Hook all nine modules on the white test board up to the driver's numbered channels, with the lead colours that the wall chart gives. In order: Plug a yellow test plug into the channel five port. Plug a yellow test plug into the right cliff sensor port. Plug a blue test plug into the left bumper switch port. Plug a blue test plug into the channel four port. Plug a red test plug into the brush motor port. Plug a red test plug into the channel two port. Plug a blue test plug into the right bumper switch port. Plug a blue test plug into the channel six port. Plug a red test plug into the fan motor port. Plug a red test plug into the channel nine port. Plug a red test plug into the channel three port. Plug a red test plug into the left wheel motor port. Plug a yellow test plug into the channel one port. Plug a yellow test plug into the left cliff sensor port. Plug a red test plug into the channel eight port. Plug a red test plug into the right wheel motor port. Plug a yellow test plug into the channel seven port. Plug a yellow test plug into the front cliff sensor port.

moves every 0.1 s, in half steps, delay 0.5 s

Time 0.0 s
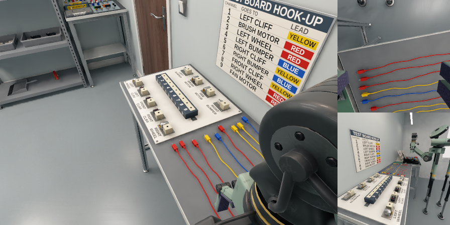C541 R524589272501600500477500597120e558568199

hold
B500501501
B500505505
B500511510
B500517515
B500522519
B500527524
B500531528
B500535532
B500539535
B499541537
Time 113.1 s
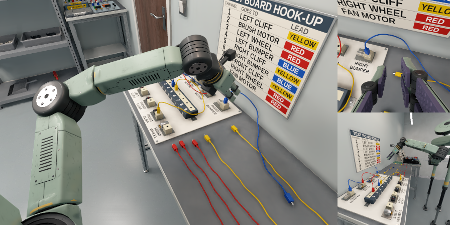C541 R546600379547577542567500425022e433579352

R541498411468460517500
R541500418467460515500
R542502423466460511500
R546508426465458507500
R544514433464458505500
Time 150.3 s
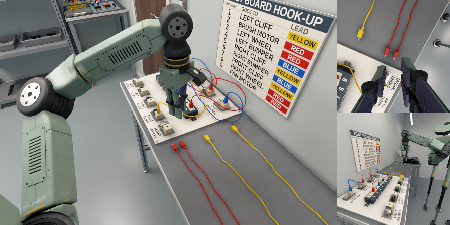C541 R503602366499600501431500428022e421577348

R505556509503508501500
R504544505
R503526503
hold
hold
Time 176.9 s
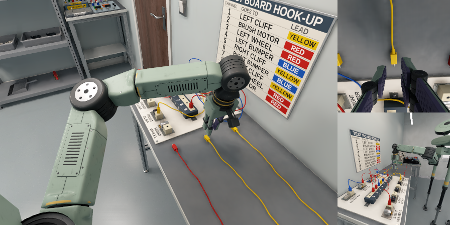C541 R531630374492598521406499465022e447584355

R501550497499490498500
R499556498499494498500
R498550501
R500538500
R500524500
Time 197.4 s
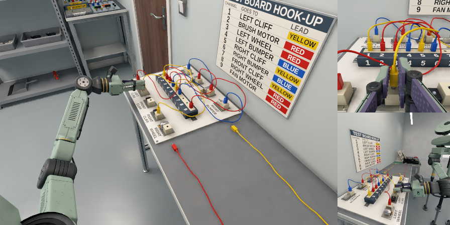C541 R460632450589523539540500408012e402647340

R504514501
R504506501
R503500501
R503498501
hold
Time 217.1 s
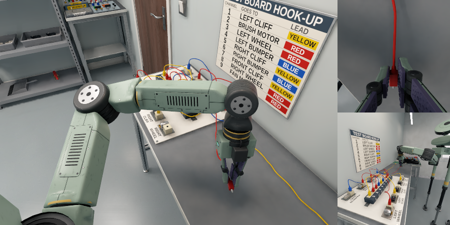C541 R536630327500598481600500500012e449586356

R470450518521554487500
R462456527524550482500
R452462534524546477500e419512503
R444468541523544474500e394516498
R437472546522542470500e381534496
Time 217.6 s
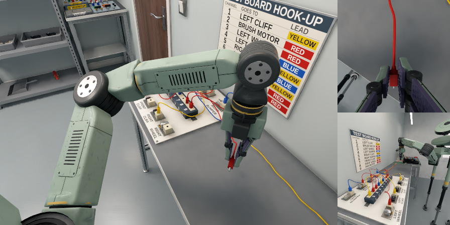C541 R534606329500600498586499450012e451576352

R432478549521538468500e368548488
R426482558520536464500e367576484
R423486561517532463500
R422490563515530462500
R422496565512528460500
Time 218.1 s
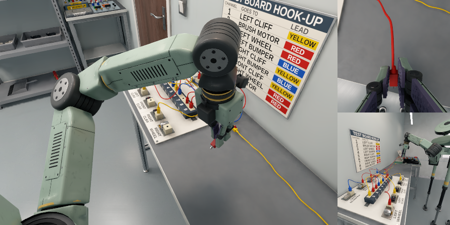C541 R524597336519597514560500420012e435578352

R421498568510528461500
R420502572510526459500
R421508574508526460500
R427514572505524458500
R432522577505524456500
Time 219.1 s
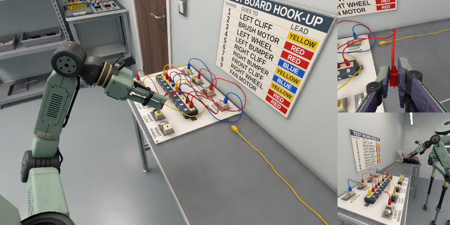C541 R485593369583556508509500400012e394637339

R530600509
R542568499501500502500
R547544497
R541520497
R529512499
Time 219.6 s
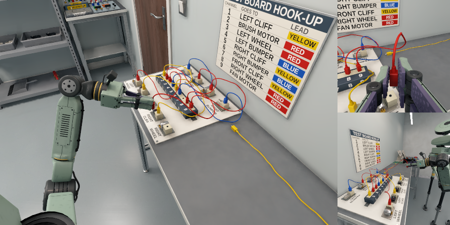C541 R477612386596527498498500400012e403664330

R515504500
hold
hold
hold
hold
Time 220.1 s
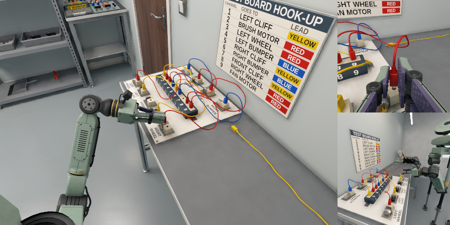C541 R487629387597526498498500400012e411675325

R500504500
R499508498
R499512498
R500510500
R500512500
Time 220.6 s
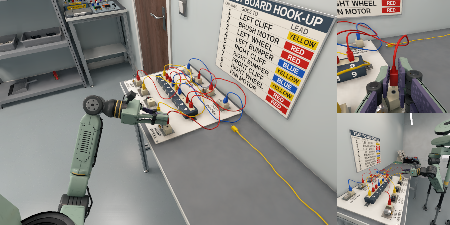C541 R488629387597526498498500400012e411675325

R500514500
R500518500
R502524499
R502526499
R502526499
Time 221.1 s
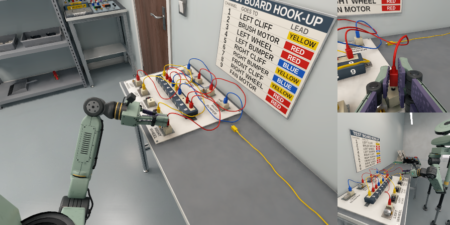C541 R488631387597526498498500400012e411676323

R504520499
R504518501
R504510501
R504504501
R504500499
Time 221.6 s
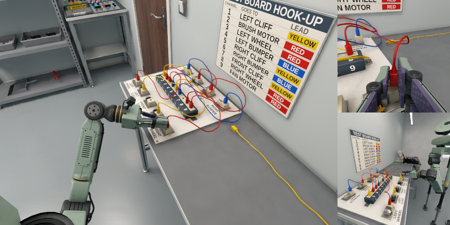C541 R488634387597523499499501400012e412679321

R504496499
hold
hold
hold
R502496499501500497510
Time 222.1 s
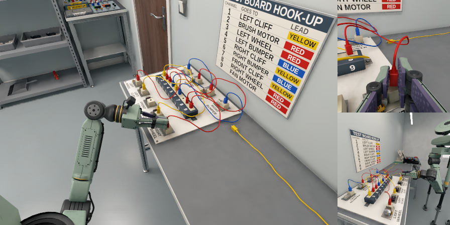C541 R488634387597525498498500400012e412679321

hold
hold
hold
R488498502
R469492502499500503500
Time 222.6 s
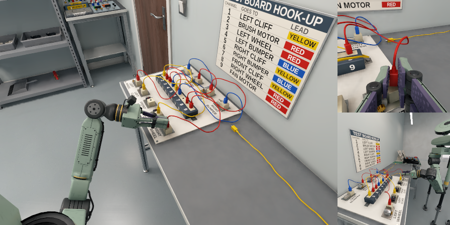C541 R488634387597526498498501400014e412678322

R450476501500500506500
R435454502500500513500
R442426502500502521500
R464402499500506532500
R500394485502510539500
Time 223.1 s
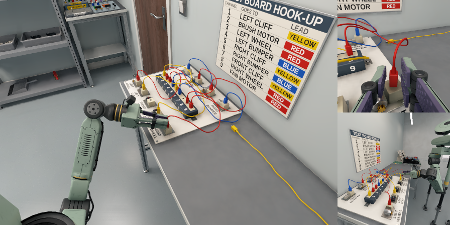C541 R486633387597526498498500400022e411677322

R539406464503514541500
R571428446504518539500e494368561
R590450435505522534500e510382551
R596466431505524530500e527396546
R601478429507524527500e536394541
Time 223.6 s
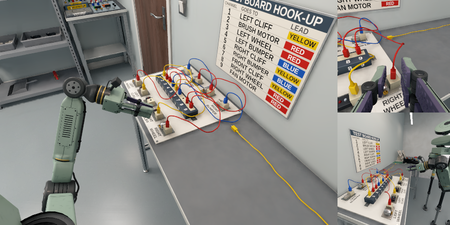C541 R475613386589546495494500400022e400654335

R605484435507526529500e558398542
R604488445510528530500
R602490459512530532500e591386534
R603494467515532535500e592366519
R598494479520534536500e605364506
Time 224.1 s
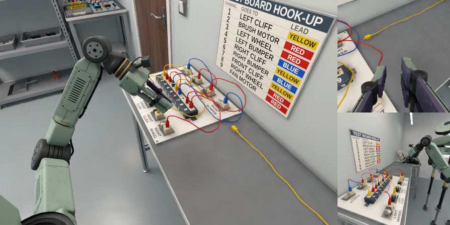C541 R497601370568571483475500403022e404624348

R593498489524534534500
R590504498526534534500
R588506505528536535500
R585512510532536534500
R583522515533534529500
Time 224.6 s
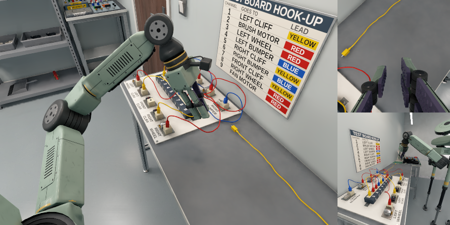C541 R521598360541588478453499412022e422600355

R581542524534534527500
R578562534533532523500
R572582540529528518500
R560594544523522512500
R543592543515516508500
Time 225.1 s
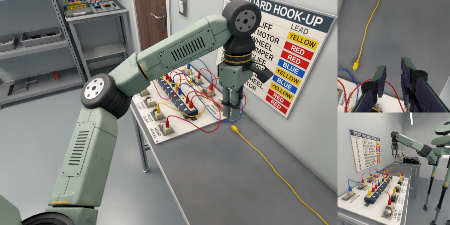C541 R546600361504600495426499433022e463578351

R529584537509510503500
R517564528506506500500
R509548522
R504530513
R502516508
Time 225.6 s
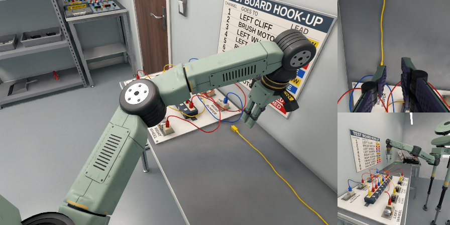C541 R562617369490598516413499450022e480580347

hold
hold
hold
R492506513500502500500
R484514528500504500500
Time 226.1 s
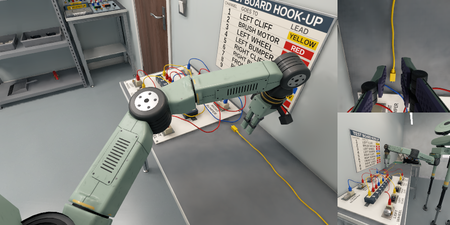C541 R565630375490598520412500453022e484588348

R475524546500506500500
R474532548500508500500
R479542538
R488548523500504500500
R495546510
R499536503
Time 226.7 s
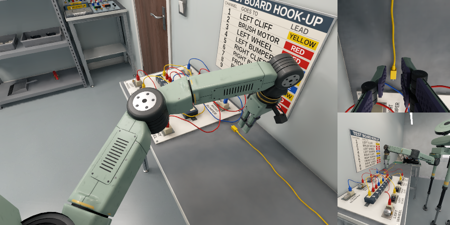C541 R563632379490597520411500455022e483588349

R500524500
R500514500
R500506500
hold
hold
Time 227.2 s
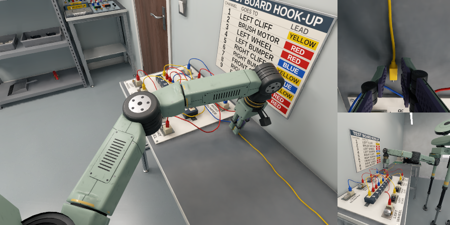C541 R559643386491597520409500458022e478593352

R500502500500500500478
hold
hold
hold
hold
hold
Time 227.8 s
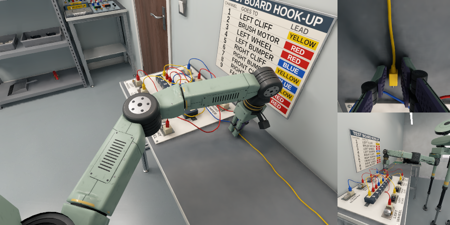C541 R559645386491597520409500458022e478595352

hold
hold
R503492501500498500500
R503476501500496500500
R503452501497490499500
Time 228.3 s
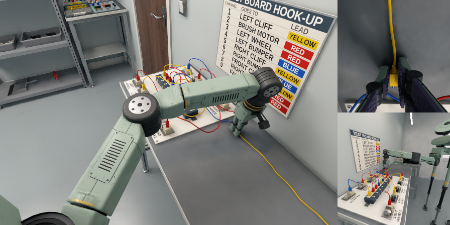C541 R559645386491597520409500458012e478595352

R501430504495486497500
R501408508489480493500
R498390513482474489500
R493386517476470485500
R488394521472468480500
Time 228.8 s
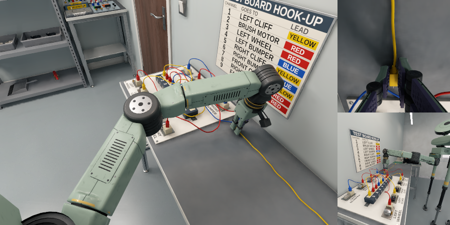C541 R560641386490598519411500455012e479593351

R481408525470468472500
R478424528469468468500
R467434534467466464500
R460444538469466464500
R447454544473464462500
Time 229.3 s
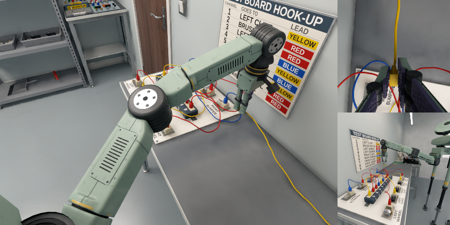C541 R559617389497600503422500438012e484585347

R439464545477464461500
R429472548479464461500
R424478550481464460500
R418484552483462461500
R412490554488462462500
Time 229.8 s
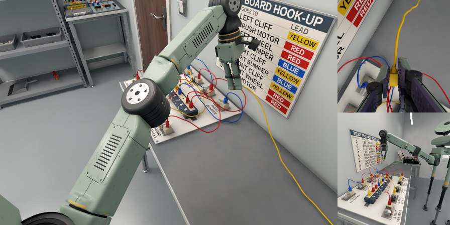C541 R550598398533592479446500416012e478580348

R408496553492462461500
R409502550494464462500
R405508550496464461500
R406514547498464461500
R409530544500468460500
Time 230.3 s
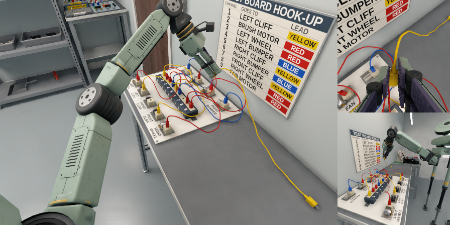C541 R530592411568572484476500403012e441592357

R416552540504476459500
R429582533505484463500
R452608522503492472500
R479622513502498480500
R508614506
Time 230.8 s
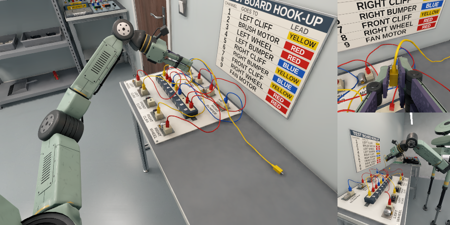C541 R506595423589545507508500400012e411614352

R531588505
R546558506
R546532506
R535516505
R520508502
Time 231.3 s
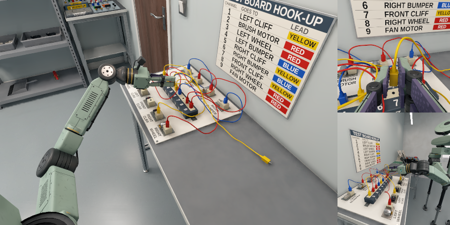C541 R496621429596522515516500401012e404644343

R509502501
hold
hold
R500500500
R500502500
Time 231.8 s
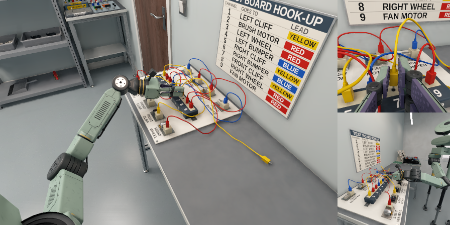C541 R505629430596523515515500401012e409647344

R502506499
R502510499
R502510499
R502510499
R500512500
R499516498
R500522500
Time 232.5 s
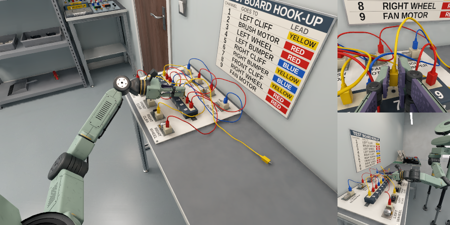C541 R506630430596523515515500401012e410648344

R500528500
R500530500
R502530499
hold
R502518499
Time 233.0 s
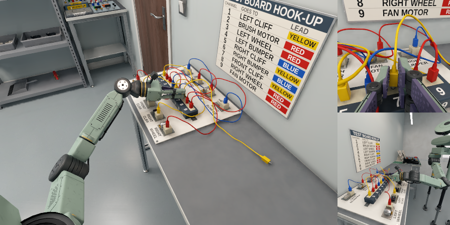C541 R506632430596522515516501401012e410650344

R503508501
R503502501
R502498499
R502496499
hold
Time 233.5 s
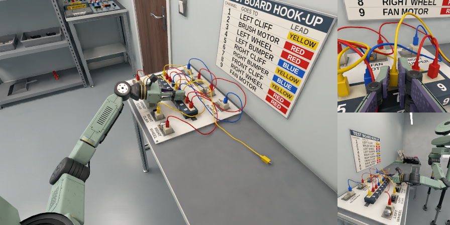C541 R505634430597520516516501401012e410652343

hold
R502496499499500498510
hold
hold
hold
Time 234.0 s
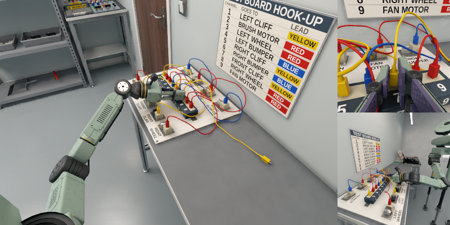C541 R506634430596523515515500401012e410650344

hold
hold
R487498498
R469494495501500502500
R449476493500498506500
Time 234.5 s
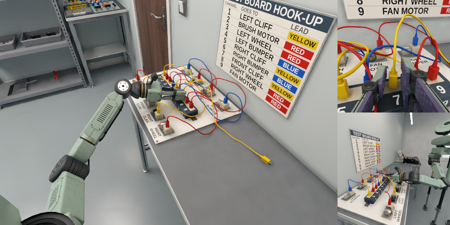C541 R506633430596523515515500401022e410650344

R437452493497498511500
R442424489497496522500
R465402488494492533500
R497400478491484539500
R529414461490474539500
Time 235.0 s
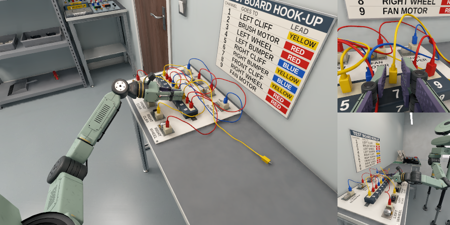C541 R501632429596524516516500401022e407649342

R554436445489466537500e487378506
R564456437488462535500e504384505
R571468433485460532500e523380507
R575474432484458528500e542372507
R580482430481456525500
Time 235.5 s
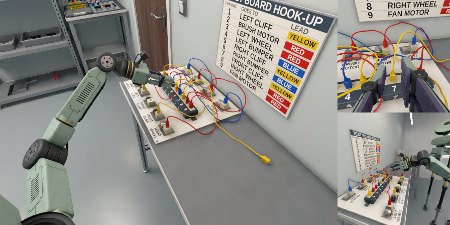C541 R494612425585547522525500403022e399629345

R580484430480456523500
R578486431480456521500e604412515
R580488430478454522500e629450528
R579492432475454521500e639472527
R578494435474454517500e638466512
